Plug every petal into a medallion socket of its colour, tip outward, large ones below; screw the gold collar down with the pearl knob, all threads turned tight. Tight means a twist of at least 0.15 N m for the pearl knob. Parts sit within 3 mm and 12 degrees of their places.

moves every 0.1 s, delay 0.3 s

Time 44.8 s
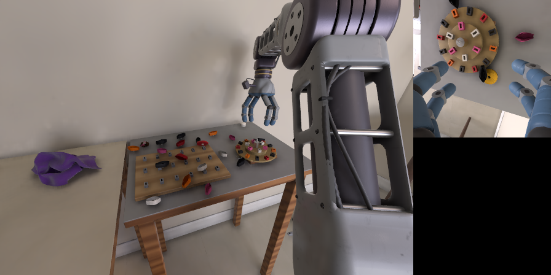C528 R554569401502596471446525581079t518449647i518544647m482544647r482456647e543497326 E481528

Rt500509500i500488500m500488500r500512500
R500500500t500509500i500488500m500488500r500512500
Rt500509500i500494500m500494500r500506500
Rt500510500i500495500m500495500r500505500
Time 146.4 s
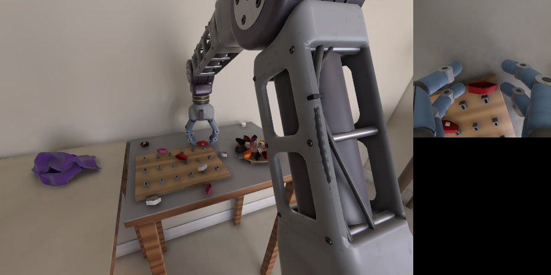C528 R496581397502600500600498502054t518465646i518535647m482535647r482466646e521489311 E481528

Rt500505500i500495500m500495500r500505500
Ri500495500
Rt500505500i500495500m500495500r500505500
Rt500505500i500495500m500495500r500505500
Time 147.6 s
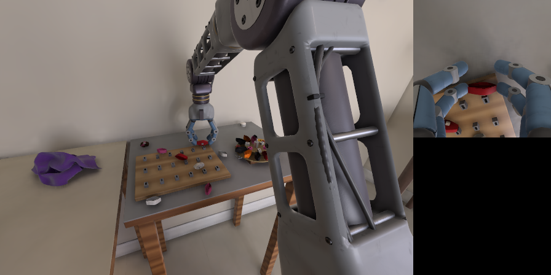C528 R496579397502600500600498502035t518473646i518524646m482528646r482472646e522488310 E481528

R509495512528482506500
R508496510526483507500
R507498508522485507500
R508499508520487507500
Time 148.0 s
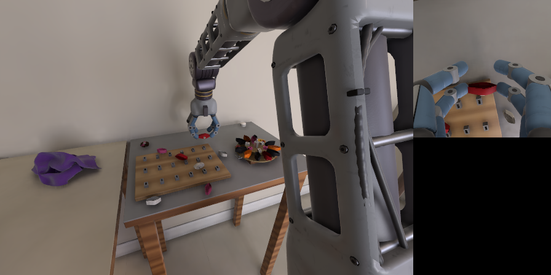C528 R498574402493594533597499524034t518474646i518524646m482528646r482472646e527481296 E481528

R507501506516490506500
R506504505511493505500
R504507504508494504500
R504507503508494504500
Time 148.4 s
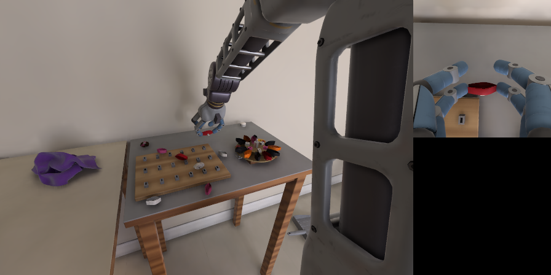C528 R501573406476580555591499542034t518474646i518524646m482528646r482472646e532479289 E481528

R504507503508494504500
R504510504506496503500
R502515503504497501500
R501514501
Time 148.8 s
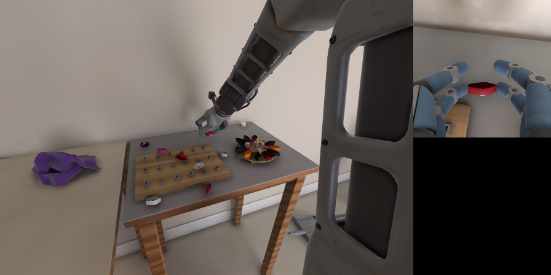C528 R502576407466571562587499549034t518474646i518524646m482528646r482472646e533479290 E481528

R500509500
R499503500500500501500
R499501500
hold
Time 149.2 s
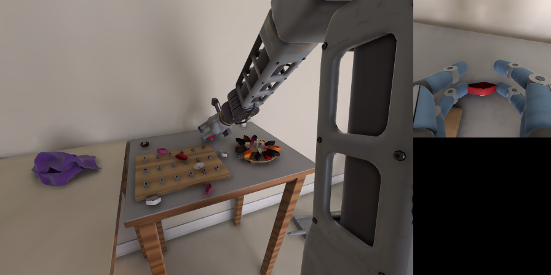C528 R503581408464568563586498551034t518474646i518524646m482528646r482472646e533480294 E481528

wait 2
Rt500498501i500503500m500499500r500501500
Rt500494501i500508500m500503500r500496500
Rt500493501i500510501m500505500r500495500
Rm500505500r500495500
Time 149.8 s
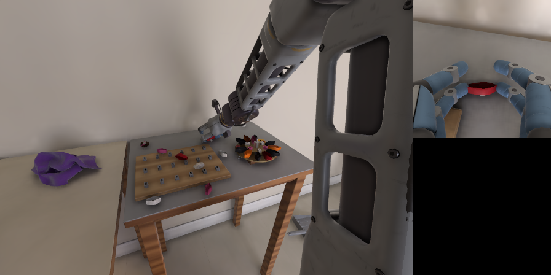C528 R503581408464568563586498551035t518473646i518524646m482529646r482471646e533480294 E481528

hold
R499500500496500498500
R498499501493500496500
R498499503492500495500
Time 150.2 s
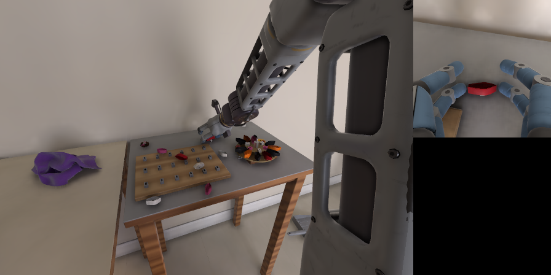C528 R503581408464569563586499551051t518467647i518534647m482534646r482466646e533480294 E481528

R498499503491500494500
R498500502488500492500
R499501503486501491500
R500501503486501491500
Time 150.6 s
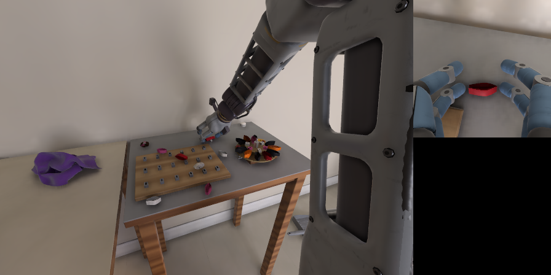C528 R502581409469579553586498552051t518466647i518534647m482534646r482466646e532481296 E481528

R499501503485501491500
R497503504480501487500
R497506506474501483500
R498506505475501484500
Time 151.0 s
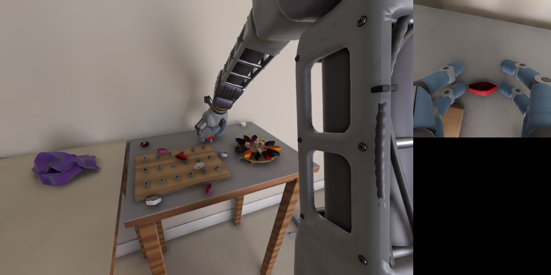C528 R502582409482592534586498551051t518466647i518534647m482534646r482466646e530483302 E481528

R499505503481501488500
R499502501489501494500
R499501500496500498500
hold
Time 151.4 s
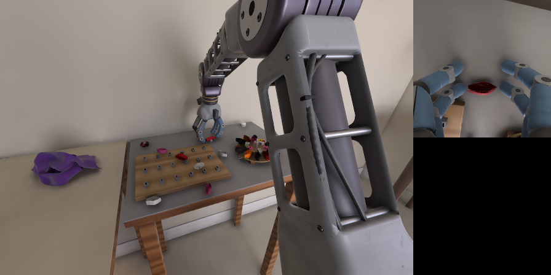C528 R502584410500600505586497551051t518466647i518534647m482534646r482466646e523493319 E481528

hold
R500501500500501500500t500502500i500498500m500499500r500501500
R500501500500503500500t500505500i500495500m500495500r500505500
Rt500505500i500495500
